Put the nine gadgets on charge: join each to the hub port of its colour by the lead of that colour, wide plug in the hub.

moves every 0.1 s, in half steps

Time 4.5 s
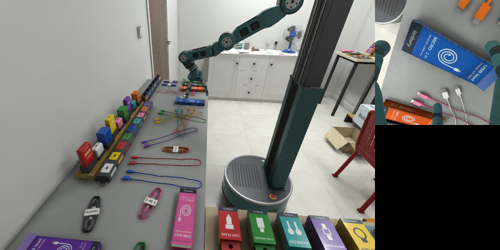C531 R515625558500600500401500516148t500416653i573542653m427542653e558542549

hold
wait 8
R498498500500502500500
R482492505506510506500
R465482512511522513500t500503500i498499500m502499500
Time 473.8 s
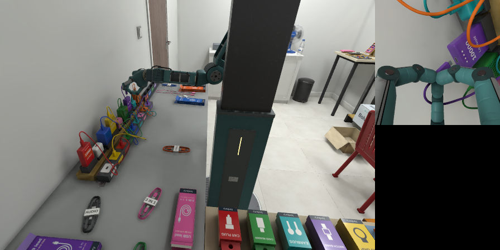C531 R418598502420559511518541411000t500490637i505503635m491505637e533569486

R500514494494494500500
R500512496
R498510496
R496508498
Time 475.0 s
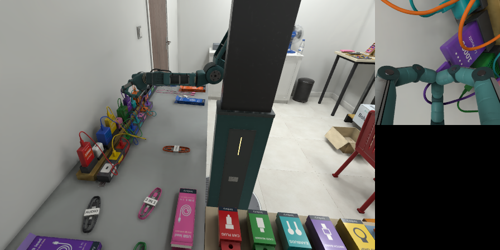C531 R417602500420559508520540410000t500491637i505503635m491505637e532569486

hold
hold
R502514502t500518485i480488480m523487476
R502518502t500523478i475485470m528484466
R502520502t500524478i474485469m529483465
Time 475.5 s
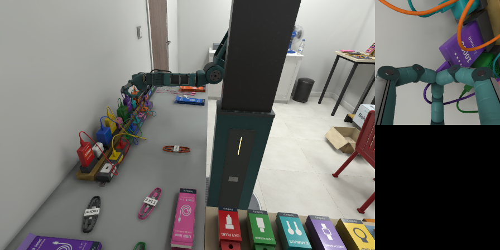C531 R417602500419559508520540410000t500491637i505503635m491505637e532569486

R502522504500500498500
R500522504t500524477
R502524502
R502528502
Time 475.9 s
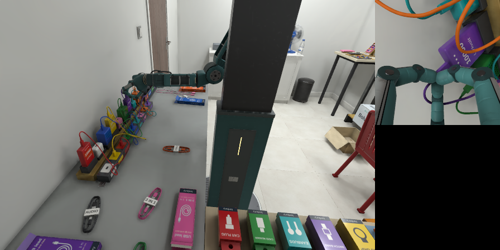C531 R417603501419558508519540410000t500491637i505503635m491505637e532569486

R502532502
hold
Rm529483464
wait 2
R502520502
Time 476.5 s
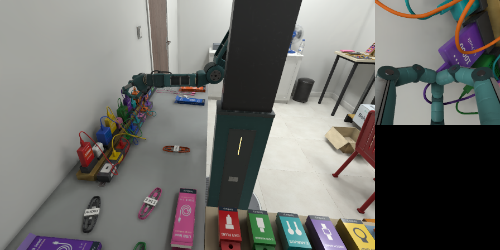C531 R417603501419557508519540410000t500491637i505503635m491505637e532569486

R502512502t500524478m529483465
R500506502t500518484i480489479m523487475
R500502502t500505494i495497494m508495491
Rt500495499i507504501m496502498
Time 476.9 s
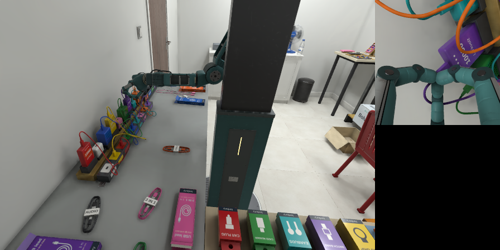C531 R417603501420559508520539410001t500490636i505503634m491505637e533569487

R502500502t500493500i509505502m494503499
R502498500t500492501i511506503m494504500
R506496500t500496501i506503502
R510492497t500499500i502501501m498501501
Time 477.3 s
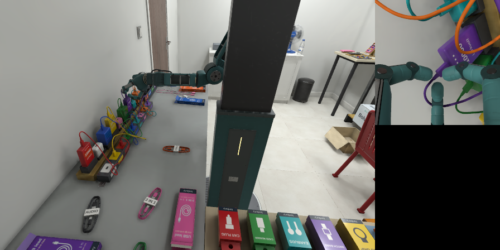C531 R418602501420559508520539410017t500483637i515509637m486508636e533569487

R516488497t500499500i501500500m498501501
R526482497
R534476498m499501500
R540470498
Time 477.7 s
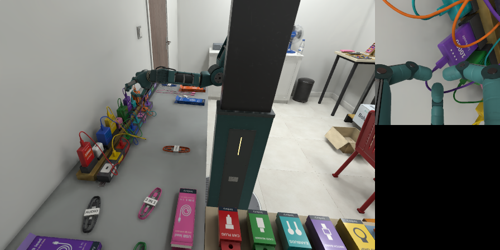C531 R424598500420559508520539410019t500482637i515509637m485509637e538571487

R542468496
R530480496
R512492499
hold
